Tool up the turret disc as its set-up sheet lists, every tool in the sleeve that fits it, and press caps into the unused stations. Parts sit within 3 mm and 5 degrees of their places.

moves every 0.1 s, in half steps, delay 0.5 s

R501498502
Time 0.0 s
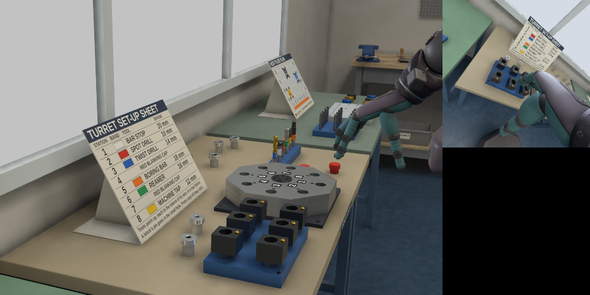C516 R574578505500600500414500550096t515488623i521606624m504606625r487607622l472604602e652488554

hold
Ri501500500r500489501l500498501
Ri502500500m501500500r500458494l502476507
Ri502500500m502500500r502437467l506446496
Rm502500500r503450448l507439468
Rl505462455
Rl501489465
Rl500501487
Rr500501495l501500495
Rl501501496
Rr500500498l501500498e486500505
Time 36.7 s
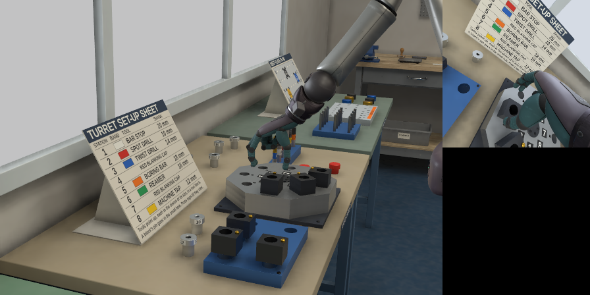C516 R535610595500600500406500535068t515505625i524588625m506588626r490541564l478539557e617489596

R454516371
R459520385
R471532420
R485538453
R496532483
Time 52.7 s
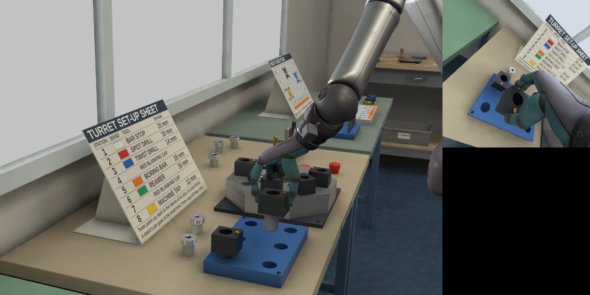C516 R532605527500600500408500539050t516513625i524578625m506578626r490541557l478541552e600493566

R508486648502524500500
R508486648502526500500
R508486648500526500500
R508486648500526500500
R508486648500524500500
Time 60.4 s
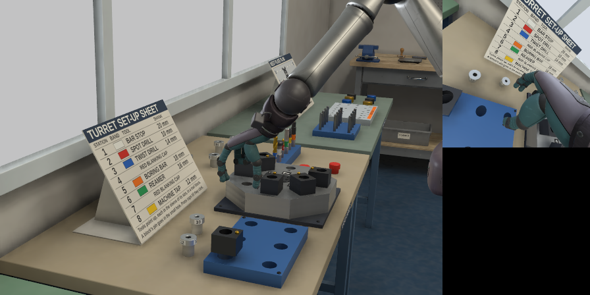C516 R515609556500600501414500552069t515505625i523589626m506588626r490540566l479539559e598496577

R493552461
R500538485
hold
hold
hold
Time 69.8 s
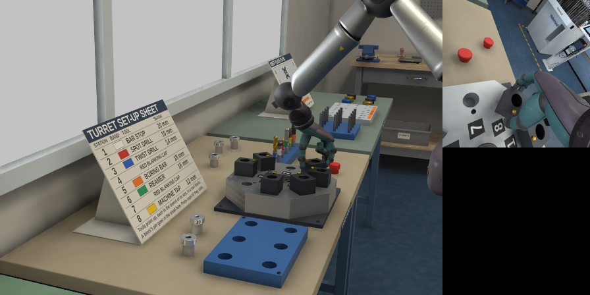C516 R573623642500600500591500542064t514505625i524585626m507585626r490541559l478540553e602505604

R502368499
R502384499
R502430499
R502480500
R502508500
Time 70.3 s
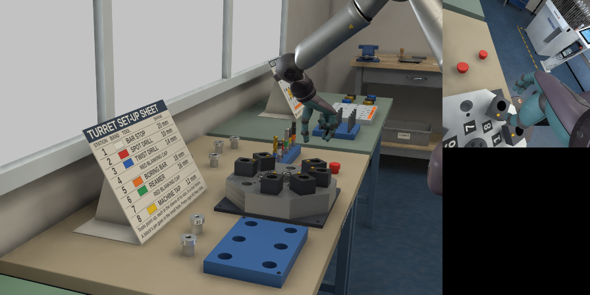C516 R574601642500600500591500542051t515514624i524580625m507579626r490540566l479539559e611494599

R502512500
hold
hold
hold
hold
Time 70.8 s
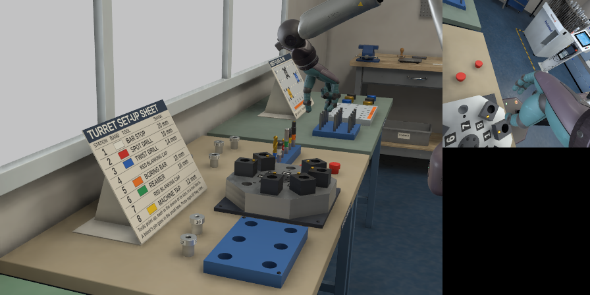C516 R574582642500600500591500542051t515514624i524580625m507579626r490540566l479539559e618488593

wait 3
R502500499
hold
hold
B501497500
B505490500
B512480500
B519469500
B524459500
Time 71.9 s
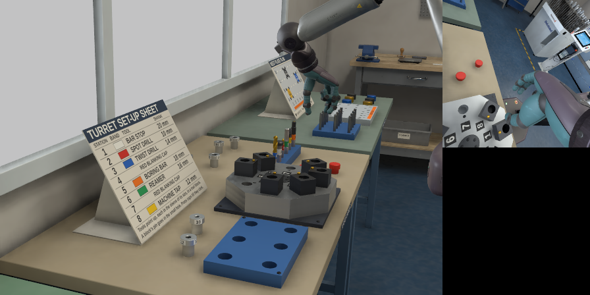C516 R574584642500600500591500542051t515514624i524580625m507579626r490540566l479539559e618488593

B528451499
B531446499
B533442499
B534440500
B535440500
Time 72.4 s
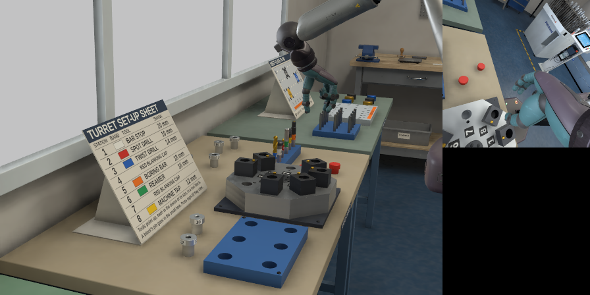C516 R574584650500600500591500542051t515514624i524580625m507579626r490540566l479539559e617488601

B533443500
B530448500
B526455500
B521463499
B516473499
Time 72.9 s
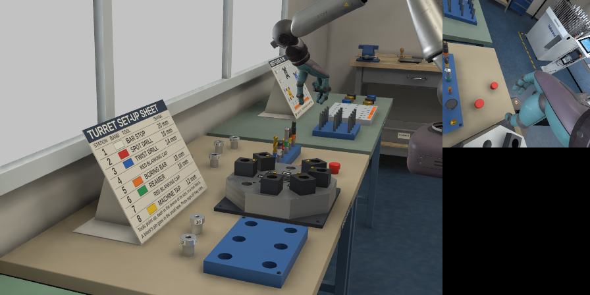C516 R574584682500600500591500542051t515514624i524580625m507579626r490540566l479539559e618488633

B510483500
hold
hold
hold
hold
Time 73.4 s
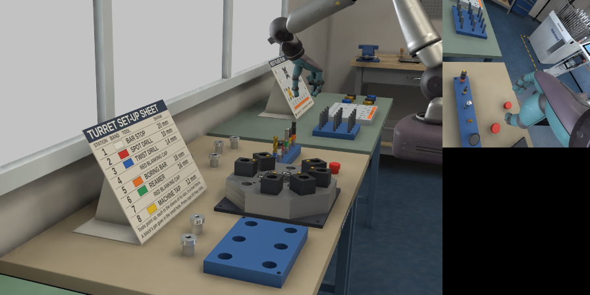C516 R574584712500600499591500542051t515514624i524580625m507579626r490540566l479539559e618488662

hold
hold
hold
hold
R486506497500494500500
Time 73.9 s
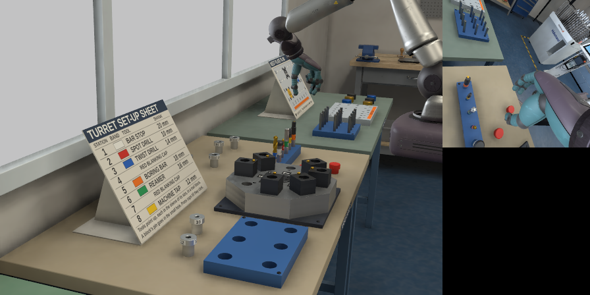C516 R574584716500600500591500542051t515514624i524580625m507579626r490540566l479539559e618488667

R468514496500484500500
R440526491500472500500
R419536488500464500500
R399544485500456500500
R387550484500450500500
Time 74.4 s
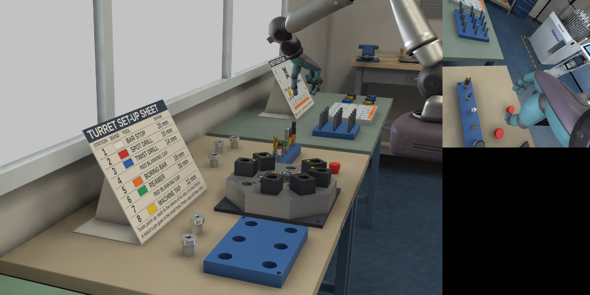C516 R574584717500600500591500542051t515514624i524580625m507579626r490540566l479539559e618488667

R378552484501446502500
R376554483501444502500
R376554483501444502500
R377554481500444502500
R377554481500444502500
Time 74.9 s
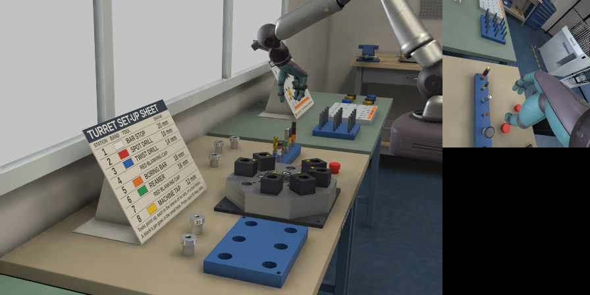C516 R560590715501600499580500560051t515514624i524580625m507579626r490540566l479539559e611492669

R376552483500444502500
R374552483501444502500e438570491
R378554484501444502500e440574491
R382560485501446502500e442580492
R392568485501452502500e448584493
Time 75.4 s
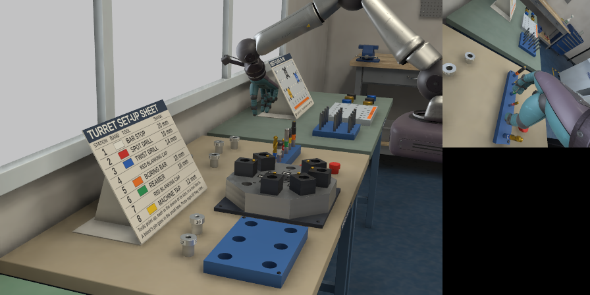C516 R535601712501600499552500586051t515514624i524580625m507579626r490540566l479539559e598503670

R416580489501462502500e454584495
R442586494501472502500e459580498
R468580496e473564499
R487564501e482548499
R498540500500498502500
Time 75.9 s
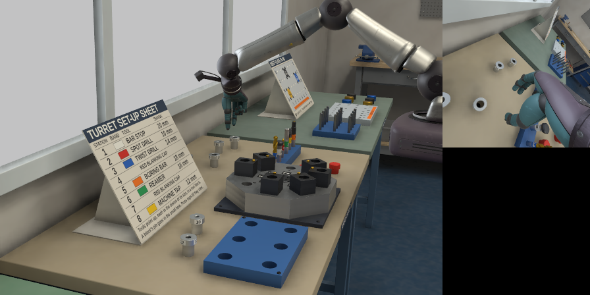C516 R510613708501600500516500599051t515514624i524580625m507579626r490540566l479539559e587517669

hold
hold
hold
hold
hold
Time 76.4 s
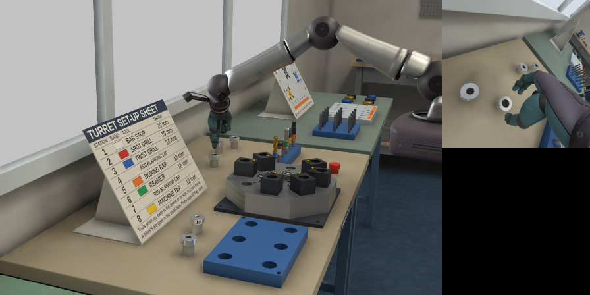C516 R499628707500600500501500600051t515514624i524580625m507579626r490540566l479539559e579532669

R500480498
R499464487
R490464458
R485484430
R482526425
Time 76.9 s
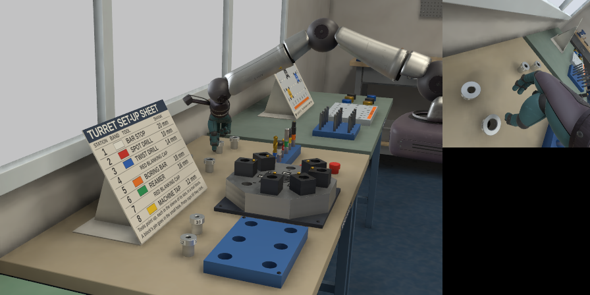C516 R499630707500600500501500600051t515514624i524580625m507579626r490540566l479539559e579533669

R486560441
R492574465
R498564483t500504500i500495500m500495500
R501540496
Rt500504500i500495500m500494500
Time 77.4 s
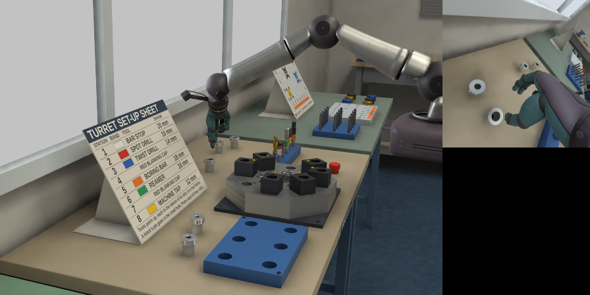C516 R497625700500600500501500600051t515514624i524580625m507579626r490540566l479539559e579531666

R502508500t500504500i500495500m500494500
Rt500504500i500495500m500494500
Rt500504500i500495500m500494500
Rt500504500i500495500m500494500
Rt500499500i500495500m500499500
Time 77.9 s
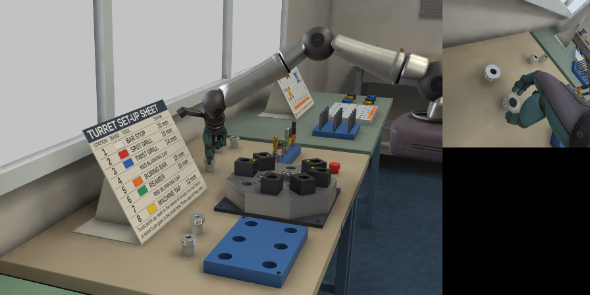C516 R496637694500600500501500600043t515517624i524575625m507575626r490540566l479539559e575539663

Rt500505499i500498499m500497498
Rt501517496i499494498m499492496r500501498l500501498
Rt502527493i499490497m499488496r500500497l500500497
R504488501i499489497m499488496l501500497
R504468501i499488497r500500497l501500497
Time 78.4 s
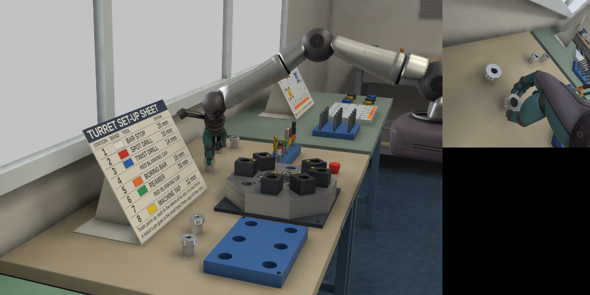C516 R496638694500600500501500600033t515520625i524569626m507568626r490540566l479539559e574540663

R506440500t502521495i498490498m500489496r500500497e509460496
R510412494t502520495l500500498e518438494
R523396481t502522494i498490497r500500497l500500498e527416490
R542390465t502524493i499488496m500488495l500500498
R563400446t502527492i498487496m500487495r500501497l500501498
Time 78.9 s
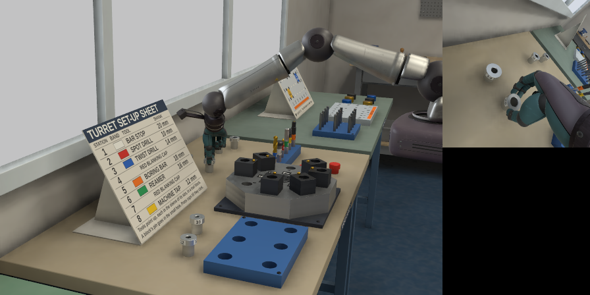C516 R496638694500600500501500600030t515523624i524568625m506567625r490540563l479539556e574540663

R584418428t502529491i498486496m500486495
R598440415r499501498l500501499
R606454407r499501499l500501499
R609462402
R610466400e556422456
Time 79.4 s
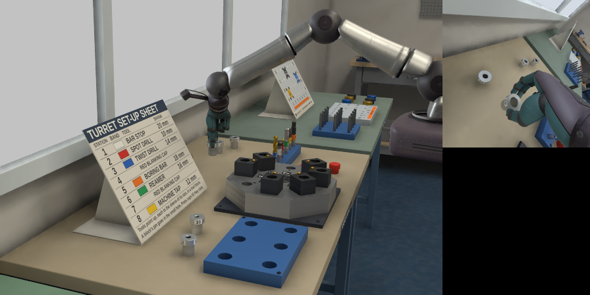C516 R499621690500600500500500600030t515522624i524568625m506567625r491540559l479539553e579527661

R612466400t502528491r500502499l500501499
R612466400
R612466400
R612468400
R612468400
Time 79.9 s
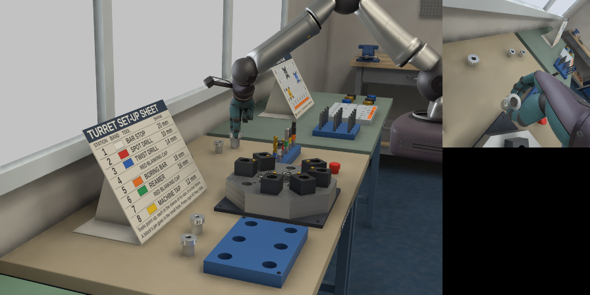C516 R518609673499600500501500600030t515523624i524568625m507567625r490541557l478541551e590506656

R611468402
R610466400
R609466402
R610472400
R610482400
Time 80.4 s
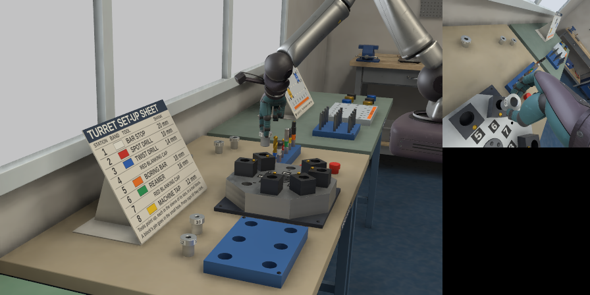C516 R540603653499600500500500600030t515523624i524568625m507567626r490543556l478542550e603492648

R601506410
R582540428e486506466
R558564451e459520467
R532570471
R516554487
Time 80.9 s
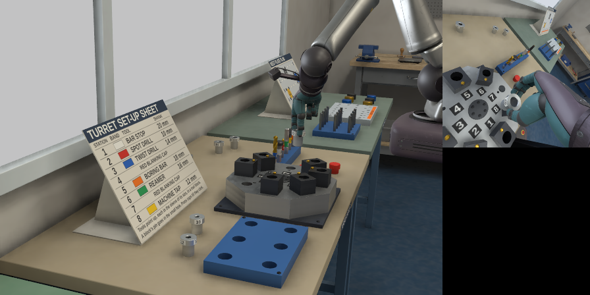C516 R562597633499600500501500600030t515523624i524568625m507567626r490543556l478542550e615483641

hold
R504512501
hold
hold
hold
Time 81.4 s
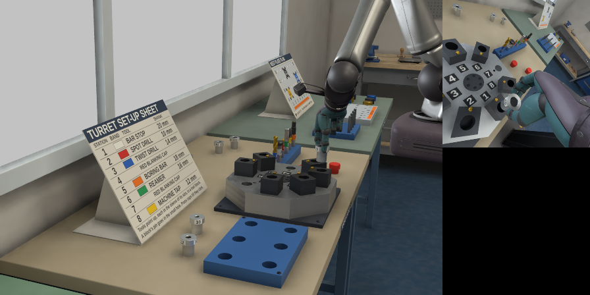C516 R575606621500600500500500600030t515523624i524568625m507567626r490543556l478542550e613484634

hold
R501502502
R503504503
R503508503
R503510503
R503512503
R502512500
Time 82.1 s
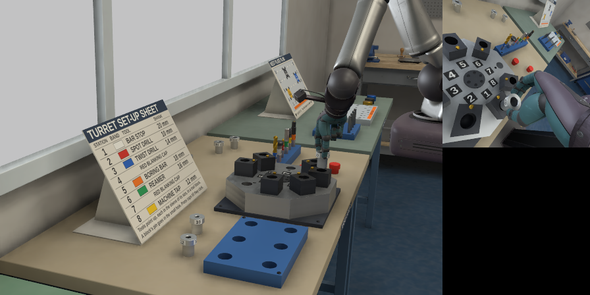C516 R575608621500600500501500600030t515523624i524568625m507567626r490543556l478542550e610486633

R502512500
R502512500
R502512500
R502512500
R502512500
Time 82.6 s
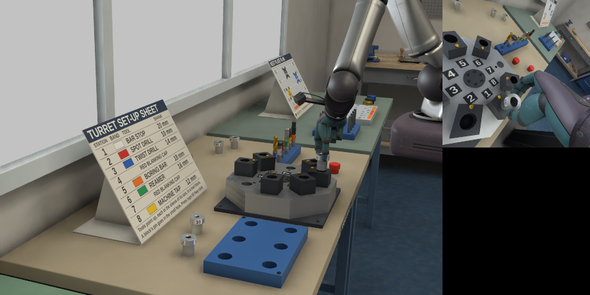C516 R575611621500600500501500600030t515523624i524568625m507567626r490543556l478542550e608487633

R502512500
R502512500
R502512500
R502512500
R502512500
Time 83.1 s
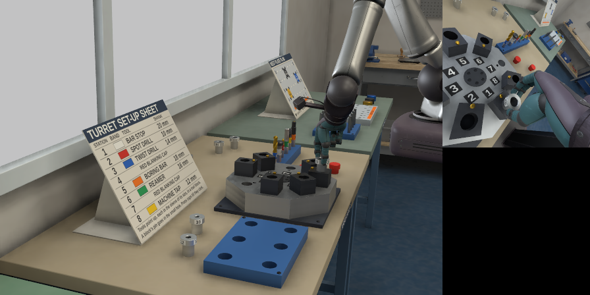C516 R575614621500600500501500600030t515523624i524568625m507567626r490543556l478542550e606488633

R502512500
R502512500
hold
hold
hold
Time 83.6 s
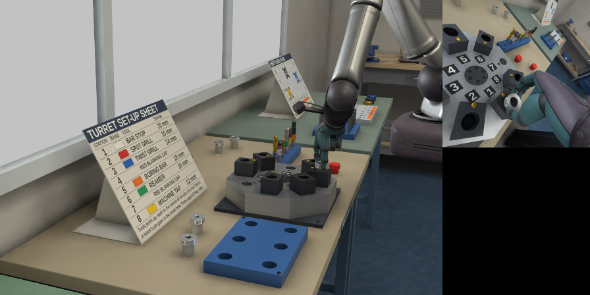C516 R575616621500600500501500600030t515523624i524568625m507567626r490543556l478542550e604490632

Rt502522494i499489497m499489496
Rt501507499i499496499m500496499
R504496501t500499500i500501500m500501500
R504494501t500497500i500503500m500503500
R502478500t500496500i500505500m500505500
R497462497500496500500t500499500i500502500r500499502l500499501
R475450485500486500500t500494500i500508500m500509500r500498504l500498504
R448450468500474500500r500499503l500499503
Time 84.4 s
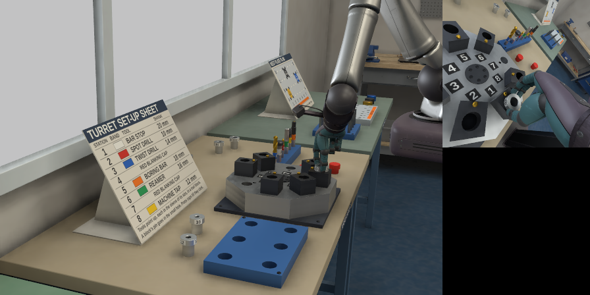C516 R575618621500600500501500600031t515522624i524568625m507568626r490543556l478542550e602491631

R416468450500460500500t500496500r500499506l501499505
R394490438500450500500t500500499i500501500m500500499r500499505
R381508431500442500500t500501500r500499505l500500503
R378516428500440500500r500499503l500500502
R376518428500438502500r500500502l500500502
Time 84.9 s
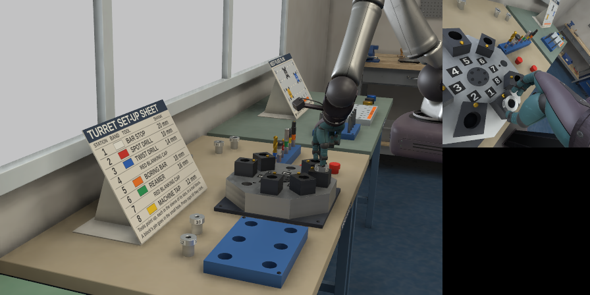C516 R573613620500600500497500600045t515516624i524576625m507577626r490542559l478540553e605489632

R376518428500438502500r500500501
R376518428500438502500e454548478
R376516428500438502500t500499500i500501500m500501500l501499501
R376516426500438502500
R376516426500440502500
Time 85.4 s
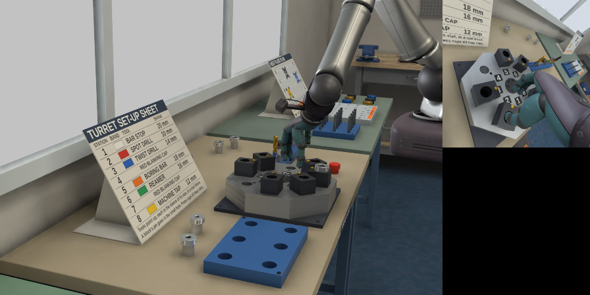C516 R551612607501600500462500593048t515515624i524578625m507578625r490540565l478540558e600493631

R376518428500440502500
R374518427498440501500
R374518427498438501500
R377520430497440503500
R393534440499446504500
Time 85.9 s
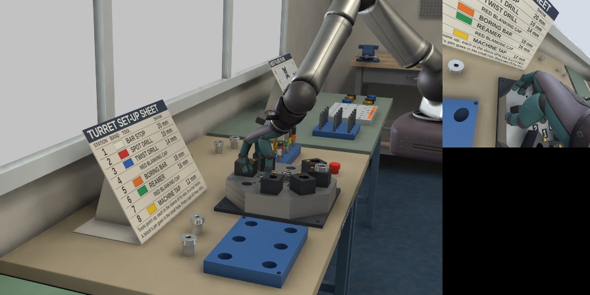C516 R525615593501600500427500569050t515514624i524579625m507579625r490540566l479539560e590503627

R414550449499456504500
R444560467500472502500
R471558483
R491540494498494501500
hold
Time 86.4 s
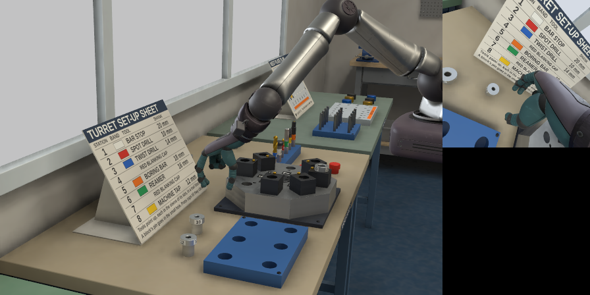C516 R500619578501600500406501534050t515514624i524579625m507579625r490540566l479539560e580517626

hold
hold
hold
hold
R504516501
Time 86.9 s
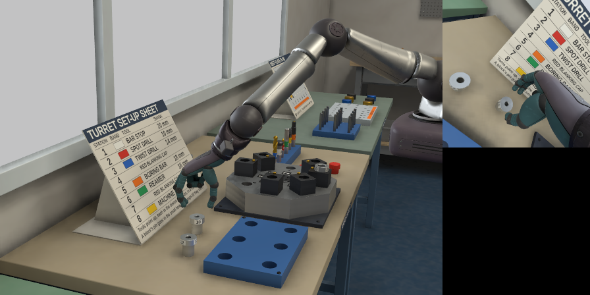C516 R490629573501600500402501518050t515514624i524579625m507579625r490540566l479539560e574532624

R504532501
R502544500
R502542500t500505500i500495500m500496500
R502528500
R504518499t500505500i500495500m500496500
Rt500504500i500495500m500496500
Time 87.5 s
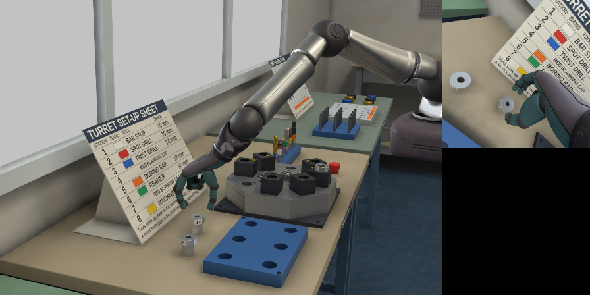C516 R491631573500600500402500518050t515514624i524579625m507579625r490540566l479539560e573532624

Rt500504500i500495500m500496500
R502500500t500504500i500495500m500496500
Rt500504500i500495500m500496500
Rt500499500i499500500m500496501
Rt500505499i499497499m500499500
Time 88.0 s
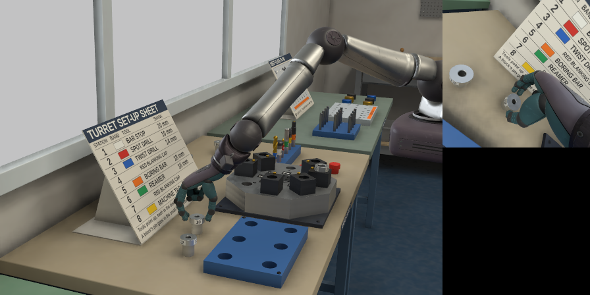C516 R490638573500600500402500518040t515519624i524574625m507575625r490540566l479539560e572537622

Rt501517496i499492498m499495498r500500498l500500498
Rt502527492i499487496m499490495r500500497l500500497
R504488501t503529491i498486496m499488495l501500497
R503470503i498485496m500487495r500500497l501501497
R509442504r500500497e511460507
R518416509r500500497l500500498e520436517
R541400518500496500500r500500497l500500498e531410526
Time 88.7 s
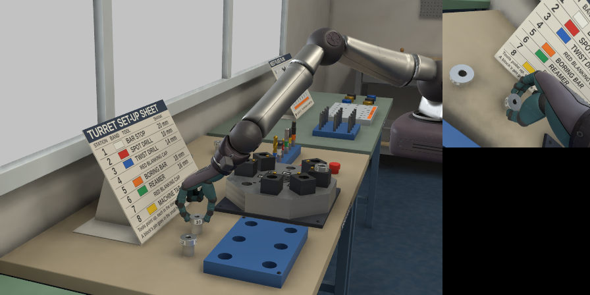C516 R490638573500600500402500518032t515523624i524569625m506570625r490540566l479539559e572537622

R564402531e540398539
R591414541500494500500t503528491r500501497l500501498
R611432551500492500500
R622446557500490500500
R627456561500490498500r499501499l500501499
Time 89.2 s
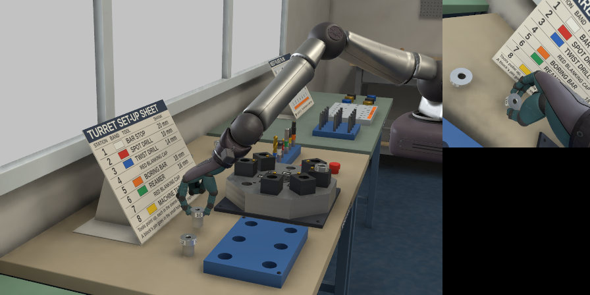C516 R491632573500600500402500518030t515524624i525568625m506569625r490540561l479540555e573532623

R631460562500490498500
R631460562500492498500
R631460560500492500500r500501499
R631460560500492500500
R631462560500490498500
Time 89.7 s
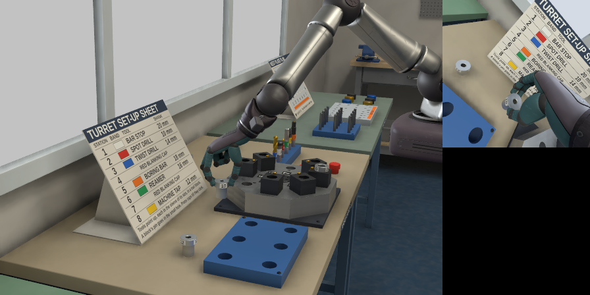C516 R508616581499600500401500513030t515524624i525568625m506569625r490541557l479541552e584510632

R631462560500490498500
R626470558500490498500
R616488554
R591510541500494498500
R560532525
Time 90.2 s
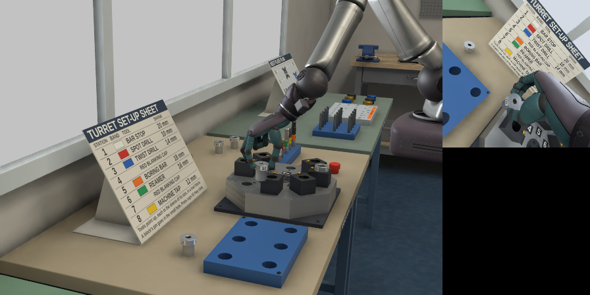C516 R533608593499600500400499507030t515524624i525568625m506569625r490542556l478541551e601492639

R530534514
R511526505
hold
hold
R504498501
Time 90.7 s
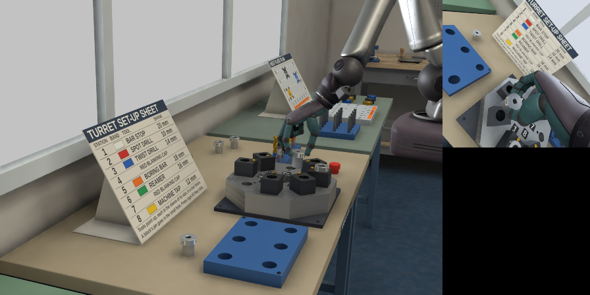C516 R557604603500600500400500502030t515524624i525568625m506569625r490542556l478541551e621480642

hold
hold
R504502501
R504506499
R504510499
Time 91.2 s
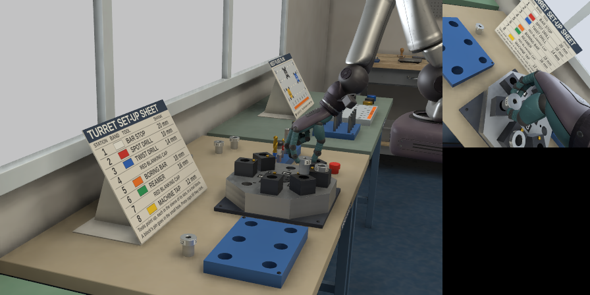C516 R560609605500600500400500501030t515524624i525568625m506569625r490542556l478541551e618482643

R504510499
R504510501
R504510501
R501512502
R501512502
R501512502
R504512501
